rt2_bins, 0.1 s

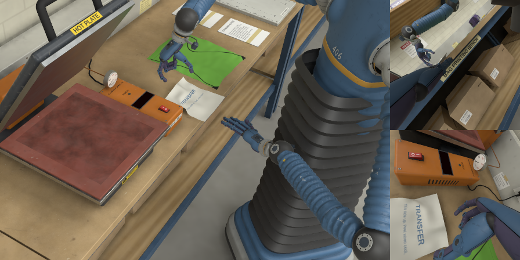R 554 -314 931, -35 8 -93, 93 -8 -35, 63, tips 15 -13 141, 15 95 142, 7 34 80, -9 32 70. L 353 -38 761, 18 -43 -89, -34 82 -46, 31, tips 62 -120 84, 27 -161 111, 4 -172 118, -18 -163 113. Camera 1073 1242 2157, -27 -68 -68, -95 28 11

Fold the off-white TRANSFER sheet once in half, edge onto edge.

0 129 130 127 128 129 113 117 128 128 128 128 128 128 128 128 128 128 128 128 128 128 127 128 128 128 186 128 128 128 128 128 128 128 128 128 128 128 128
